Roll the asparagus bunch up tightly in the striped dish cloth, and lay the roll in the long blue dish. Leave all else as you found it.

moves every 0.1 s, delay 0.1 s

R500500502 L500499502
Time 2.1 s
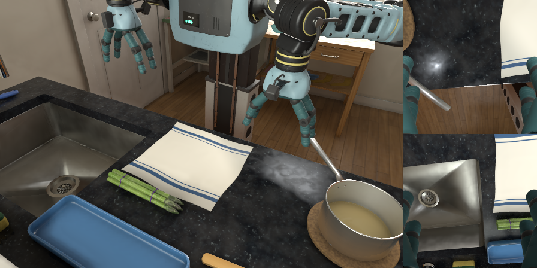C536 R451562418500600500583500444112t519434631i519566631m481566631r481434631e403517477 L539580370500600500417500556112t519566631i519434631m481434631r481566631e606535406

B501504502
B503515507
B506528513
B508540518
L507503496 B509546522
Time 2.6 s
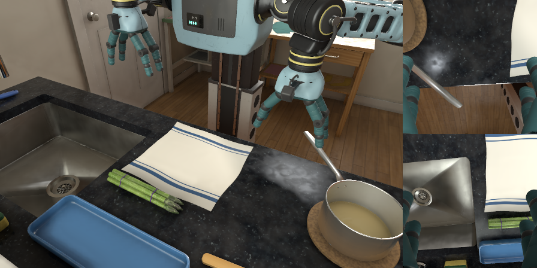C536 R457562411501600500584499446112t519434631i519566631m481566631r481434631e408517470 L547579365500600500416500554112t519566631i519434631m481434631r481566631e612536403

R504499498 B509547523
B508543520
B506534516
B504521510
hold
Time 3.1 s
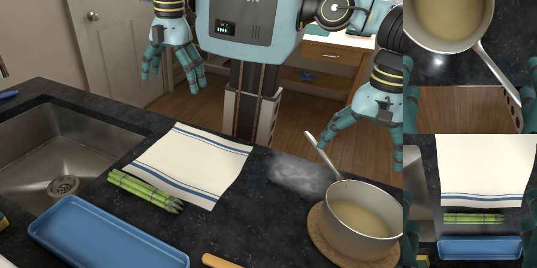C536 R483562389499600500588501453112t519434631i519566631m481566631r481434631e428517444 L576581351499600500412499547112t519566631i519434631m481434631r481566631e638536394

hold
hold
hold
hold
hold
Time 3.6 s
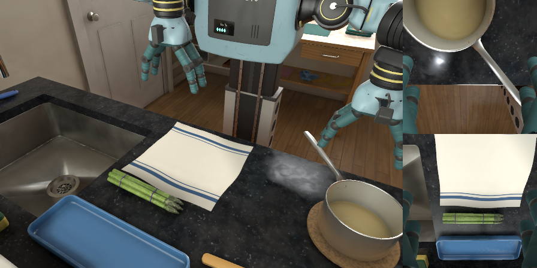C536 R482562390500600500588500453112t519434631i519566631m481566631r481434631e429517444 L575580351500600500412500547112t519566631i519434631m481434631r481566631e638536394

hold
hold
hold
hold
hold
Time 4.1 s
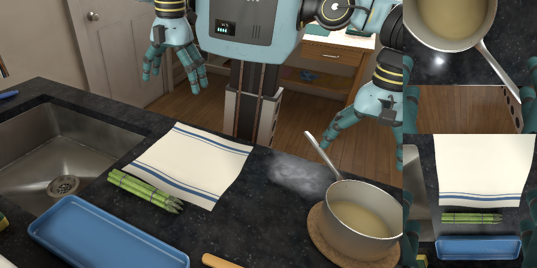C536 R482562390500600500588500453112t519434631i519566631m481566631r481434631e429517444 L575580351500600500412500547112t519566631i519434631m481434631r481566631e638536394

R496500493500493500500t500502500i500498500m500498500r500502500 L493499501500513500500t500498500i500502500m500502500r500498500e489531490
R492500485500486500500t500512500i500488500m500488500r500512500 L482498501500528500500t500488500i500512500m500512500r500488500e481540482
R487502477500479500500 L469497500500546500500t500488500i500512500m500512500r500488500e471536473
R485503474500476500500t500511500i500489500m500489500r500511500 L461497498500558500500t500489500i500511500m500511500r500489500e468518470
R484504473499475500500t500511499i500490499m500490499r500510499 L456497498500566500500t500489500i500511500m500511500r500489500e468507470
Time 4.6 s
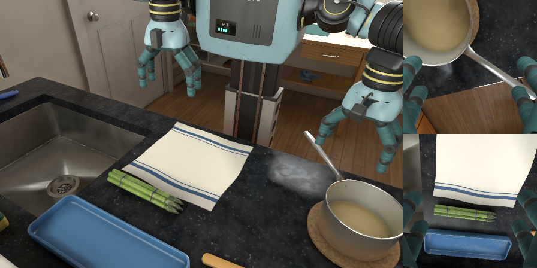C536 R480563384500600501595500469094t519445631i519555632m481555632r481445632e430518442 L569580351500600501435499576094t519555631i519445631m481445631r481555631e633546389

R485506473499475500500t500511500i500489500m500489500r500511500 L455497499500569500500t500489500i500511500m500511500r500489500e469499472
R486508473499475500500t500510500i500489500m500489500r500511500 L457498499499571501500t500489500i500511500m500511500r500489500e466498474
R487510473499474500500t500505500 L458498499500571501500t500489500i500511500m500511500r500489500e468496477
R487512474499474500500t500516498i500475497m500475497r500525497 L459500499500571501500t500489500i500511500m500511500r500489500e468494479
R487515475498474500500t500505500i500493500m500493500r500507500 L460500499500570501500t500488500i500511500m500511500r500489500e467495481
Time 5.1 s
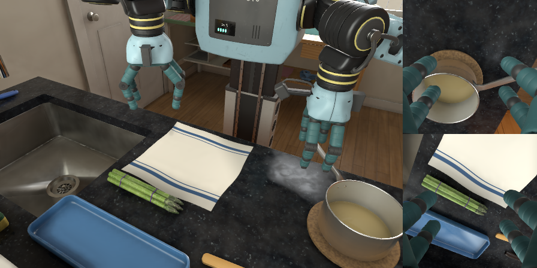C536 R473566371500600501600499507065t519459631i519541631m481541631r481459631e435521437 L549579349501600501536499593061t519538631i519460632m481460632r481540632e619547377

R487518477498474500500t500498500i500503500m500503500r500497500 L461501499500570501500t500488500i500511500m500511500r500489500e468498484
R488520479499475500500 L463502499500571501500t500494500i500512500m500512500r500488500e470494486
R490523482499475501500 L465504499500571501500t500494499i500506499m500506499r500494499e472493488
R492525483499474501500t500498500 L467504499499571501500i500506499m500506499r500494499e473495490
R493528486498474500500 L470505500499571501500t500493499i500508498m500508498r500492498
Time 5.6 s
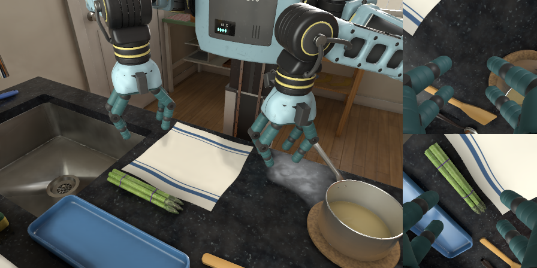C536 R468575361500600501589499545062t519461631i519539631m481539631r481461631e440525432 L533581348501600501599499512034t519524631i519474631m481474631r481526631e605544369

R493529488499474500500 L472505500500571501500t500499500i500503500m500503500r500497500
R494531491499474500500 L474506500500570500500t500495499i500509498m500509498r500491498
R496531493499475500500 L477507500500570500500t500502501i500499501m500499501r500501501
R497531496498475500500 L481508500500571501500
R499530498499477500500 L484509501500571501500r500504501e487499498
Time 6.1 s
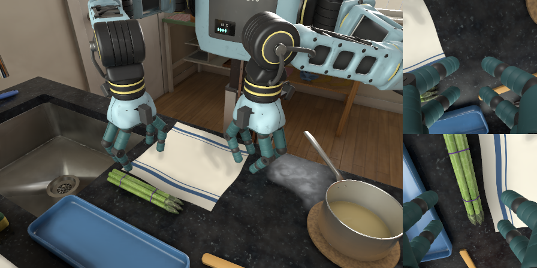C536 R466589356500600501565499576063t519460631i519540631m481540631r481460631e444532429 L521583347501600501558500418024t519520631i519481630m481481630r481519630e594544366

R499526500499484500500 L488510501499569501500
R500521500 L491509501499565501500
R500513501499497501500 L495508501499555500500
L497506501500543500500
L499504502500526500500
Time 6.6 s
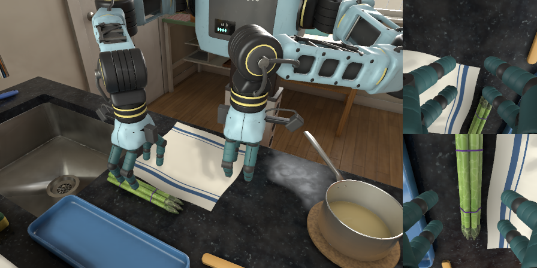C536 R465598355500600500550500587063t519460631i519540631m481540631r481460631e445538429 L517588346500600500465500406028t519522632i519478631m481478631r481522631e590544366

L500501502
hold
hold
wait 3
R499499504 L500499502
hold
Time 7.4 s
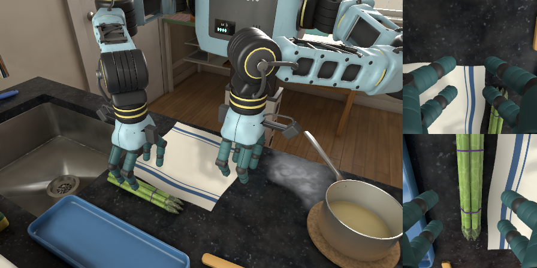C536 R466598355500600500550500587063t519460631i519540631m481540631r481460631e445538429 L517588346500600500450500413028t519522632i519478631m481478631r481522631e590545366

hold
R500499502 L500499502
L500499502
hold
R500501502
R500510502
R499522502500500499500
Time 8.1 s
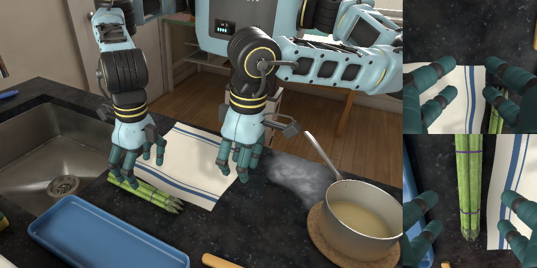C536 R465598355500600500550500587063t519460631i519540631m481540631r481460631e444538429 L517588347500600500450500413028t519522632i519478631m481478631r481522631e590545366

R499530502
R499533502
R499529502
R500523502e506509498
R500513502
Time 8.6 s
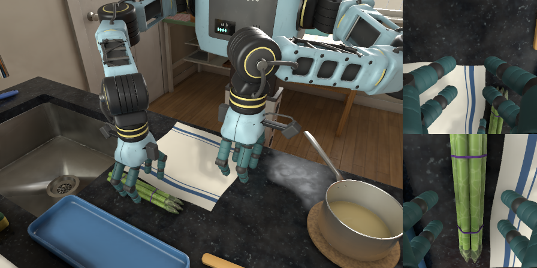C536 R465610355500600500550499587063t519460631i519540631m481540631r481460631e446544429 L517588347500600500450500413028t519522632i519478631m481478631r481522631e590545366

hold
hold
Rt500505500i500495500m500495500r500505500
hold
Rt500505500i500495500m500495500r500505500
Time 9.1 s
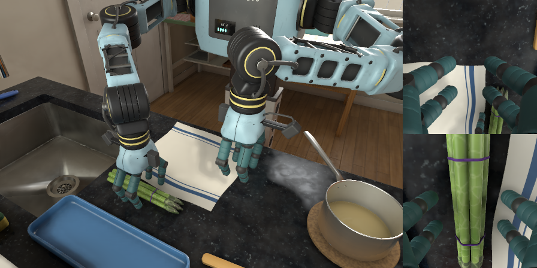C536 R465614355500600500550500587062t519461631i519539631m481539631r481461631e447545429 L517588347500600500450500413028t519522632i519478631m481478631r481522631e590545366

Rt500505500i500495500m500495500r500505500
Rt500505500i500495500m500495500r500505500
Rt500505500i500495500m500495500r500505500
Rt500505500i500495500m500495500r500505500
Rt500505500i500495500m500495500r500505500
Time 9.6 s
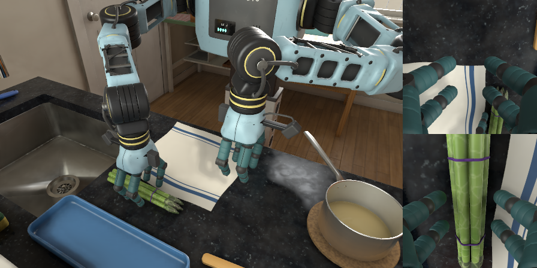C536 R465614355500600500550500587046t519469631i519531631m481531631r481469631e447545429 L517588347500600500450500413028t519522632i519478631m481478631r481522631e590545366

Rt500505500i500494500m500494500r500506500
Rt500505500i500494500m500494500r500506500
Rt500499500i500494500m500494500r500506500
Rt500503500i500495499m500495499r500505499
Rt500507498i500489497m500489497r500511497
Rt500512496i500484494m500484494r500517494
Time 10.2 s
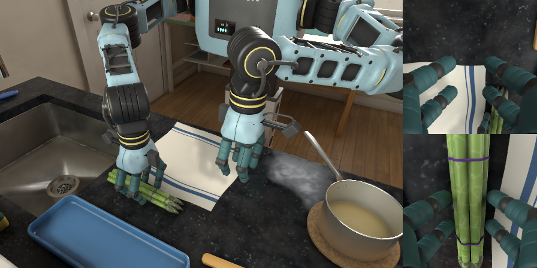C536 R465614355500600500550500587034t519474631i519525632m481525632r481475632e446544429 L517588347500600500450500413028t519522632i519478631m481478631r481522631e590545366

Ri500483494m500483494r500518494
hold
Rt500505499i500490497m500490497r500510497
Rt500504500i500493498m500493498r500507498
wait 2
R502491504
R505481508
R511474516
R518472526
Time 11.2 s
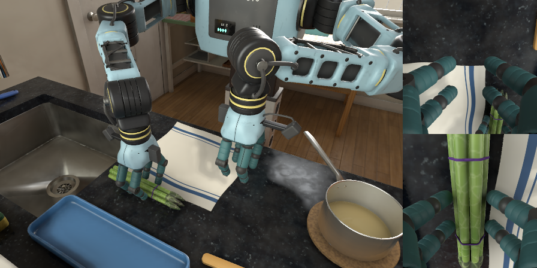C536 R466610356500600500550500587033t519475631i519525631m481525631r481475631e445543429 L517588347500600500450500413028t519522632i519478631m481478631r481522631e590545366

R528476536
R534482545501499500500e480490513
R538491550e484493511
R539499552e487497510
R537508548e492504507
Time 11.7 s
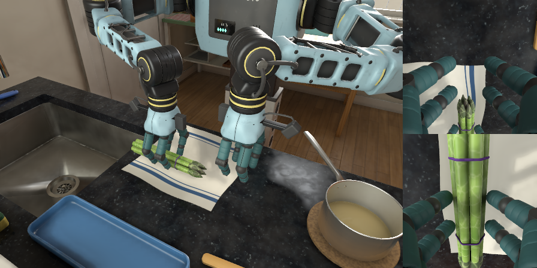C536 R481603376499600499549501587033t519475631i519525631m481525631r481475631e434538436 L517588347500600500450500413028t519522632i519478631m481478631r481522631e590545366

R533514543e496507504
R526520533e500509501
R518522524
R511520515
R506516508t500504499i500494499m500494499r500506499
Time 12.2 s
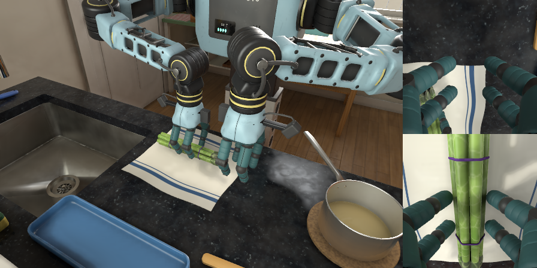C536 R491610388500600500549500587033t519475631i519525631m481525631r481475631e433541437 L517588347500600500450500413028t519522632i519478631m481478631r481522631e590545366

R502510504t500501500i500498500m500498500r500502500
R500504502t500499500i500501500m500501500r500499500
Rt500497500i500503500m500503500r500497500
Rt500495500i500505500m500505500r500495500
Rt500491500i500508500m500508500r500491500
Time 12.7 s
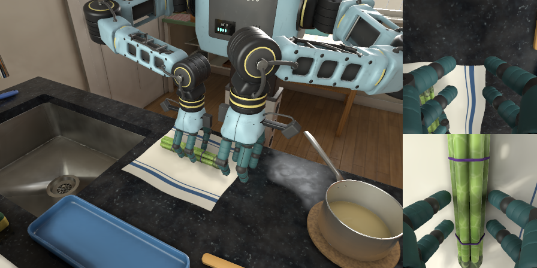C536 R492613390500600500549500587038t519473631i519527631m481527631r481473631e434543437 L517588347500600500450500413028t519522632i519478631m481478631r481522631e590545366

Rt500494500m500506500r500493500
Rr500496500
hold
hold
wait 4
R500489501 L494501504t500501500i500499500m500499500r500501500
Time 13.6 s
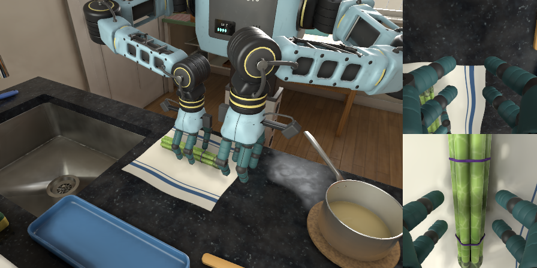C536 R492613390500600501549499587051t519466631i519534631m481533631r481466631e434543437 L517588347500600500450500413028t519522632i519478631m481478631r481522631e590545366

R499478501t500506500i500494500m500494500r500506500 L486504508
R490470498t500502500i500498500m500498500r500502500 L477509512
R478469494t500505499i500492499m500492499r500508499 L471513515
R462477487t500505500i500495500m500495500r500505500 L466520517
R449488482499500500500i500495500m500495500r500505500 L464528518
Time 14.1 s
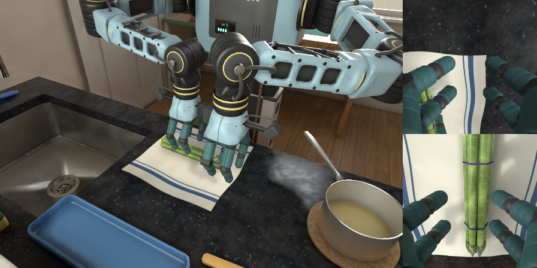C536 R487603388500600500549500587042t519471631i519529631m481528631r481471631e432539438 L509592350500600500451500413030t519523632i519477631m481477631r481523631e584546366

R442503479t500504500i500495500m500496500r500505500 L467536516e471513505
R443514480m500496499r500504499 L473539513e477514506
R453523484t500507498i500490497m500490497r500510497 L483539510e484515506
R465528488t500502500i500497500m500497500r500503500 L490535507e489513505
R479527493t500505499i500492498m500493498r500508498 L496528504
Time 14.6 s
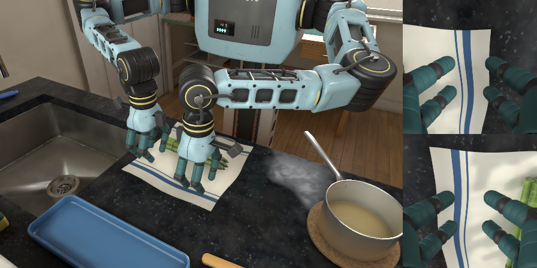C536 R464607379501600500549500587025t519478630i519520630m481520630r481480630e426540444 L496608356501600500451501413030t519523632i519477631m481477631r481523631e572552368

R490523496t500498501i500503501m500504501r500496501 L499520502
R497515499i500504501m500504501r500496501 L500511501
L501505501
Rm500502501
hold
